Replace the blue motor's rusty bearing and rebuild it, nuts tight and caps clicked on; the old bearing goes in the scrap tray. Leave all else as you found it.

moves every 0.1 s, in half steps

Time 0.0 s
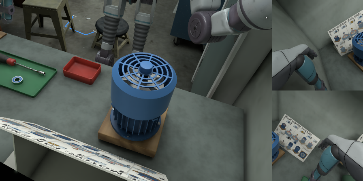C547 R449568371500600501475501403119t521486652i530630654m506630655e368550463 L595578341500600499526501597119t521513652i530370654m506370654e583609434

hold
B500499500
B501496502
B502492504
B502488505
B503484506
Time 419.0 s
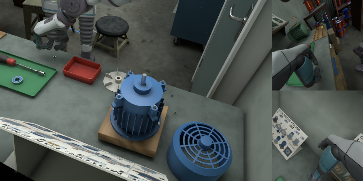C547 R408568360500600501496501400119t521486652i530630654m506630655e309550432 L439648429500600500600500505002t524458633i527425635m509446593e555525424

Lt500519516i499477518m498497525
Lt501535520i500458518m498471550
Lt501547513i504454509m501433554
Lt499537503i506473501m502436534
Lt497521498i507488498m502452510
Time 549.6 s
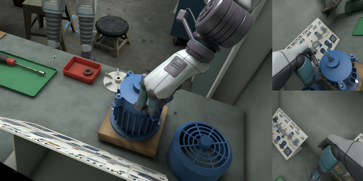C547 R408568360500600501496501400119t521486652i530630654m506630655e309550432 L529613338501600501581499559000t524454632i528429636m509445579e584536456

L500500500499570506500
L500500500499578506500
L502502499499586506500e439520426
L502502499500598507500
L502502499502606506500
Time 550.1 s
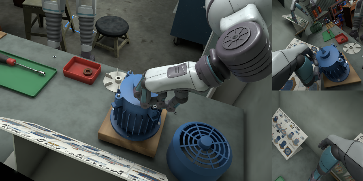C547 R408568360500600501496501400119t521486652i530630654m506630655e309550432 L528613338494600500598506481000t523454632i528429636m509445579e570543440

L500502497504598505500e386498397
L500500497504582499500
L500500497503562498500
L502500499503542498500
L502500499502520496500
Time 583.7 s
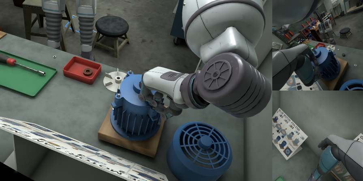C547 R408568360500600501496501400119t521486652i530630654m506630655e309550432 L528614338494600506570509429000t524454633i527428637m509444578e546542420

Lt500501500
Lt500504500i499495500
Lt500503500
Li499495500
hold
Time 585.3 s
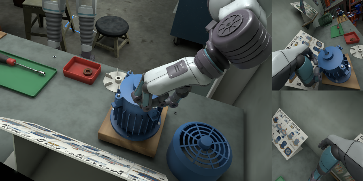C547 R408568361500600501496501400119t521486652i530630654m506630655e309550432 L529612338500600502597499525002t524457633i527424636m509446586e576539445

L497498502498416497500m499500507e560472573
L500498503499426498500m499499505
L500498503499436498500m500499503
L500500503500438497500m500500502
L498500501500438497500
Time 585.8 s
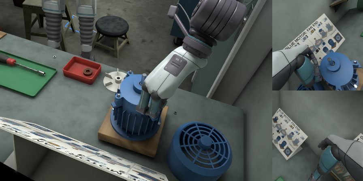C547 R408568360500600501496501400119t521486652i530630654m506630655e309551432 L529612339502600504561495579002t524458633i527425635m508446592e586532457

L500502500500440497500e511476515
L498502501500440497500e506492508
L497502500502446499500
L498508501502456499500
L500502500500470497500
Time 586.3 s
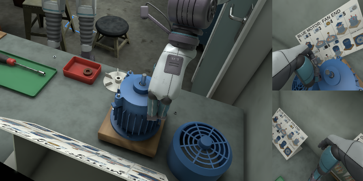C547 R408568360500600501496501400119t521486652i530630654m506630655e309551432 L528613339501600507518493598002t524458633i527425635m508446593e587531459

hold
hold
hold
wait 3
L499502498t500499500i500502500
Lt500496500i500505500
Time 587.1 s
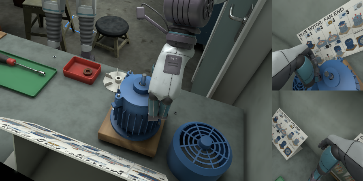C547 R408568360500600501496501400119t521486652i530630654m506630655e309551432 L528613339501600507515493599001t524458633i527426635m508446593e587531459

hold
Lt500496500i501505500
Lt500497500i500500499
Lt500502500i500501499
L500502500498506501500t501492496i502510495m500500498
L502500499498516501500t503483490i504519489m500501496
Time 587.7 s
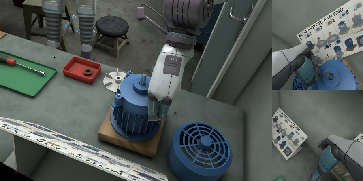C547 R408568360500600501496501400119t521486652i530630654m506630655e309551432 L528614339501600507517493598000t524454633i527428636m508446592e587531459

L503500500498534501500t504475485i505525483
L503500500497550502500m500500496e500498500
L502500499497558502500i506526482m500500496
L502502499497560502500t503475484m500500496
L502502499496560505500m500500496e489512485
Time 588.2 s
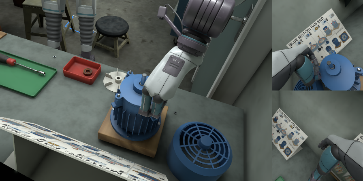C547 R408568360500600501496501400119t521486652i530630654m506630655e309550432 L528613339503600503558496581000t525453633i527429636m508446586e586532458

L502502499496560505500m500500496
L502502499496564505500
L503502498497570507500m501500497e468526456
L502502496499578506500
L502502496499584506500m500499498
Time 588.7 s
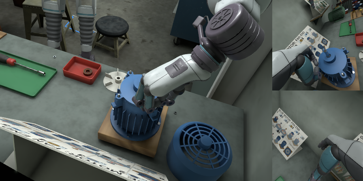C547 R408568360500600501496501400119t521486652i530630654m506630655e309550432 L528613339499600499595501531000t525453633i527429637m509446581e579537449

L501502494500588507500e426520418
L499502496500590507500m500498498
L499502496501588504500
L498502497504584502500e394502411
L499502498504576499500
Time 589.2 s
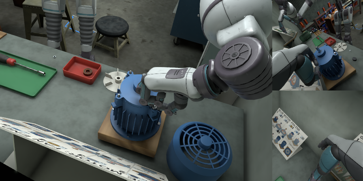C547 R408568360500600501496501400119t521486652i530630654m506630655e309550432 L528613338492600502588508453000t526453633i527429637m509444578e557541428

L499502498504558499500
L499502498502536499500
L499502498500518497500
hold
hold
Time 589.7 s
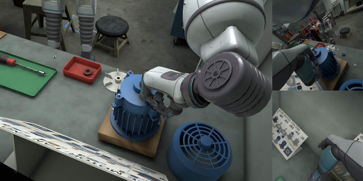C547 R408568360500600501496501400119t521486652i530630654m506630655e309550432 L528613338494600506569508429000t526453633i527429637m509444578e546541420

hold
Lt501485491i504517489
Lt500497499i501503499
Lt500501500i500499500
hold
Lt500502500i500498500
Lt500502500
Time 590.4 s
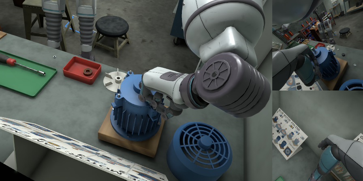C547 R408568360500600501496501400119t521486652i530630654m506630655e309550432 L528614338494600506569508429000t526455633i527427636m509444578e546541419

L500500500t500504500i499496500
Lt500503500i499496500
Li499496500
hold
hold
hold
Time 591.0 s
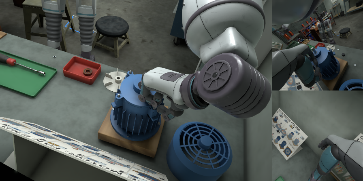C547 R408568360500600501496501400119t521486652i530630654m506630655e309550432 L528614338494600506570508429003t526458633i526424636m509444578e546541419

L500500503500498500500
L501500502500492500500i499498501
L501500502499472498500
L501496502498438497500e583494556
L504494502496408495500
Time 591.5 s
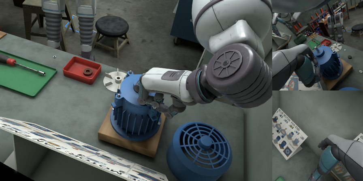C547 R408568360500600501496501400119t521486652i530630654m506630655e309550432 L528613338496600504589506455004t526458633i526422637m509444578e554541425

L505494504496394495500m500500501e626490609
L504496505496392495500t499500500i500502499m500501506
L500496503498400497500i501503499m500501507
L498496501498410497500m499500507e571476585
L498498501498420497500t499500500i500502499m499500507
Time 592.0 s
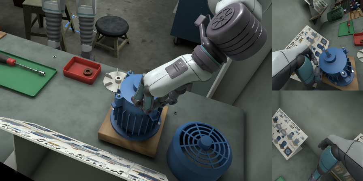C547 R408568360500600501496501400119t521486652i530630654m506630655e309550432 L529612338501600502590498543003t525458633i527425636m509445586e579537449

L498498501498430497500i500501499m500500507
L500502503500436497500m500500503e529472536
L500500500500438497500m500500502
L498500501500440497500m500500502
L498502501500440497500
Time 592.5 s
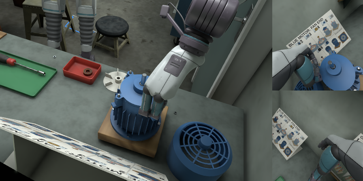C547 R408568360500600501496501400119t521486652i530630654m506630655e309551432 L529612339502600505550495586002t525458633i527425635m509445592e586530458

L498504501500440497500e505500511
L498506501502448499500
L500506500502458499500
L500506500500474497500
hold
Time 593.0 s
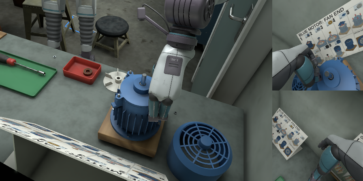C547 R408568360500600501496501400119t521486652i530630654m506630655e309550432 L529614339501600507515493599002t525458633i527425635m509445593e587530458

hold
hold
L501500502t500499500i500501500
Lt500496500i501504500
Lt500495500i501505500
Li501505500
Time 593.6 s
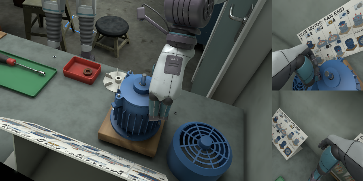C547 R408568360500600501496501400119t521486652i530630654m506630655e309550432 L529614339501600507515493599000t525455633i527428636m509445593e587530459

L500500500t500496500i499500500
L500500500500502500500t500501499i500501499
L500500500500508500500t501492495i502510495m500501498
L500500500500516500500t503482489i504519488m500501496
L500500500498534501500t504475484i505525483
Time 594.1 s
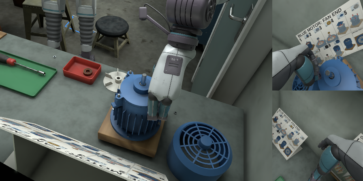C547 R408568360500600501496501400119t521486652i530630654m506630655e309550432 L529613339502600507521493597000t525454633i528429636m509446591e587530459

L500500500497550502500m500500496
L500500500497558502500i505525483m500500496
L500500500497560502500t503475484m500500496
L500500500496560505500m500500496
L499500498496560505500i506526482m500500496e485544486
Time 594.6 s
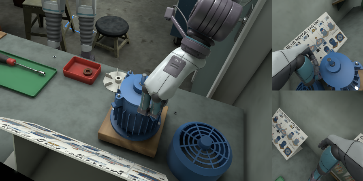C547 R408568360500600501496501400119t521486652i530630654m506630655e309550432 L529613339502600502567497574000t526454633i527429636m509446585e586533458

L499502498496562505500e478560479
L498502501498562504500m500500496e470560472
L498502501498560504500
L497502502500544503500
Li506526481m500498498
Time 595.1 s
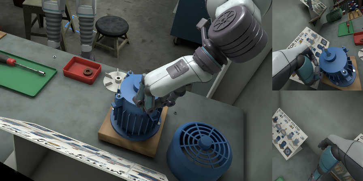C547 R408568360500600501496501400119t521486652i530630654m506630655e309550432 L529613338498600498595503532000t527453634i527429637m509446580e579545451

hold
hold
Lt501477485i506524483
Lt500489494i502512493
Lt500501500i500501500
Li500499500
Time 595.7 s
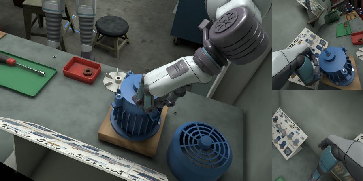C547 R408568360500600501496501400119t521486652i530630654m506630655e309550432 L528613338498600499595502530000t526454634i527429637m509444578e578545450

hold
L501502502t501501500i500498500
Lt500502500i499497500
Lt500504500i499494500
Li499494500
Lt499502500i500497500m500502506
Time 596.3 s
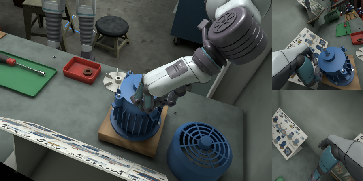C547 R408568360500600501496501400119t521486652i530630654m506630655e309550432 L529614338498600499595502530004t527458634i526423636m509444578e578545450

Li500501499m500501507
Lt498500499m500500507
Li500502499m500500508
L503488498t499500500m500500507
L506470495m500501506
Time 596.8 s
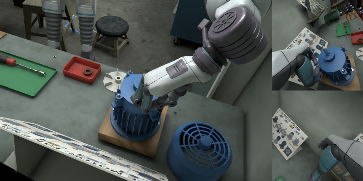C547 R408568360500600501496501400119t521486652i530630654m506630655e309550432 L529613338499600499595502530003t525458633i526424635m509445590e579545450

L510460490m500500502
L514460485m500500501
L512472486
hold
hold
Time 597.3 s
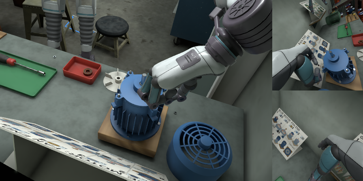C547 R408568360500600501496501400119t521486652i530630654m506630655e309550432 L531605335498600499595502530003t525459634i526425635m509446592e578543449

hold
hold
L501500502
hold
hold
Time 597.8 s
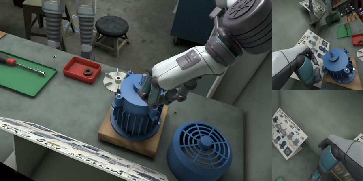C547 R408568360500600501496501400119t521486652i530630654m506630655e309550432 L532605336499600499595502530003t525459634i526425635m509446592e578543449

L501488514500498500500t500501500
L501474532500492500500
L500464559500486500500e547472562
L501466580500480500500e559466586
L502476595500474500500
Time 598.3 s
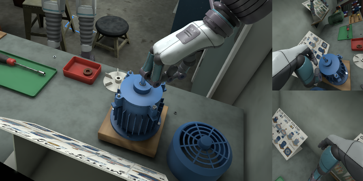C547 R408568360500600501496501400119t521486652i530630654m506630655e309550432 L532598350500600499591501542004t524459634i526425635m509446592e587537461

L501492600501470502500
L501510600501466502500
L500528596501464502500
L501544590501462502500
L501554583500462500500
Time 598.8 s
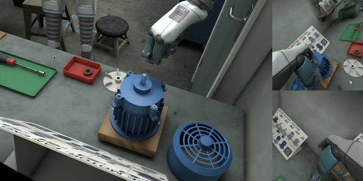C547 R408568360500600501496501400119t521486652i530630654m506630655e309550432 L532604375500600499572500570004t524459634i526425635m509446592e600531489

L501564576500462500500
L501574570501462502500
L501580563500462500500
L499584557500464500500
L498588548500466500500
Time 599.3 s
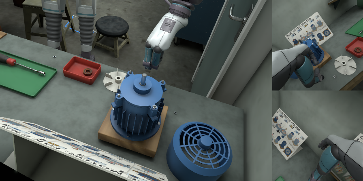C547 R408568360500600501496501400119t521486652i530630654m506630655e309550432 L532625393500600500543500590004t524459634i526425635m509446592e603527503

L500590542500468500500
L499592533500472500500
L500590524499476498500
L501576514499482498500
L502554506499488498500
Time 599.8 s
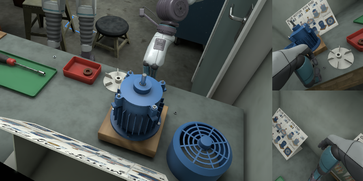C547 R408568360500600501496501400119t521486652i530630654m506630655e309550432 L532648400500600500523500597004t524459634i526425635m509446592e602533501

L500528500
hold
hold
hold
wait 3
L492510499500498500500e497502485
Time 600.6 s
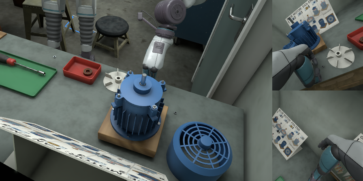C547 R408568360500600501496501400119t521486652i530630654m506630655e309550432 L532650400500600500521500598004t524459634i526425635m509446592e602535500

L482522498500496500500e494512477
L479528495500496500500
L482534498
L490528500
L496520501
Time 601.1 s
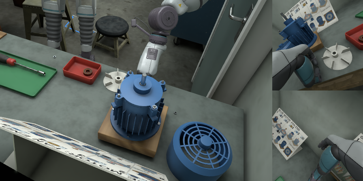C547 R408568360500600501496501400119t521486652i530630654m506630655e309550432 L528657400500600500519500598004t524459634i526425635m509446592e600540495

hold
hold
Li500499501
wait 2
Lt499496499i500503500
Lt499495500i500505500
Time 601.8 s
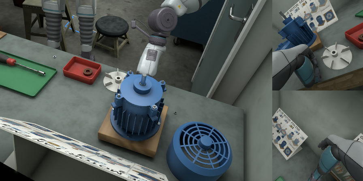C547 R408568360500600501496501400119t521486652i530630654m506630655e309550432 L528658399500600500519500598003t524459633i527425635m509446592e600540495

L502502499t500495500
Lt500496500i500505500
Lt500497500i500504501
Lt500500499i500501500
Lt501498498i501502498m500500497
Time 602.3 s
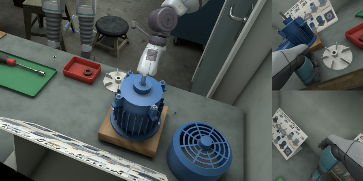C547 R408568360500600501496501400119t521486652i530630654m506630655e309550432 L528658399500600500519500598000t524455634i527430636m509446592e600540495

Lm500501496
Lt501496498i501504498
Li500504499m500500496
Lm500500496
Lm500500496
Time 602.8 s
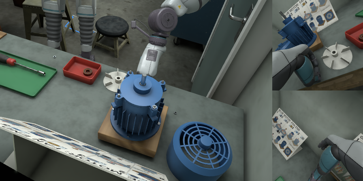C547 R408568360500600501496501400119t521486652i530630654m506630655e309550432 L528658399500600500519500598000t524455633i527430635m509446586e600540495

L500502500m500500496
hold
hold
Lm500499498
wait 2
L500496500
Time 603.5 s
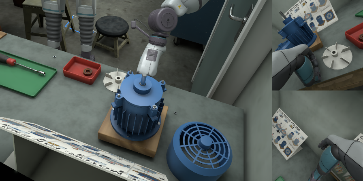C547 R408568360500600501496501400119t521486652i530630654m506630655e309550432 L528658399500600500519500598000t524455633i527430635m509445581e600540495

L500488500
L500476500
L500462500
L498438497500510500500
L496418491501522502500
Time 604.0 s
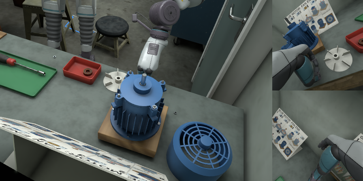C547 R408568360500600501496501400119t521486652i530630654m506630655e309550432 L528649399500600500522500598000t524455633i527430636m509445581e601536497

L494404485501532502500
L491400477501538502500
L487404468501542502500
L485410459503544500500
L480414448501548502500
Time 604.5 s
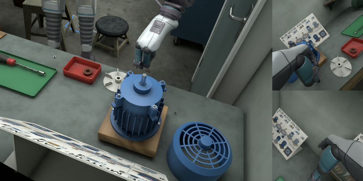C547 R408568360500600501496501400119t521486652i530630654m506630655e309550432 L525624393501600500554500584000t524455633i527430636m509445581e602529500

L476416439501550502500
L471424429501548502500
L467434420501544502500e476514412
L467456423501536502500e471516408
L471480429500528500500
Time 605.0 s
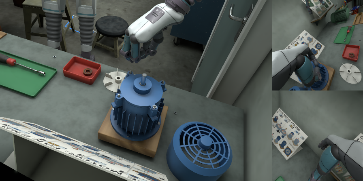C547 R408568360500600501496501400119t521486652i530630654m506630655e309550432 L518606374500600500583500555000t524455633i527430636m509445581e597532481

L479508451500520500500
L489526471500512500500
L496524488500506500500
hold
hold
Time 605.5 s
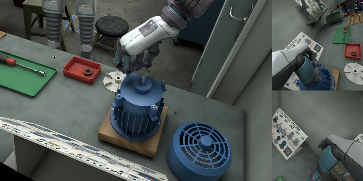C547 R408568360500600501496501400119t521486652i530630654m506630655e309550432 L514609366500600500589500546000t524455633i527430636m509445581e593537472

Lt500497499i501504497
hold
hold
hold
L495502506
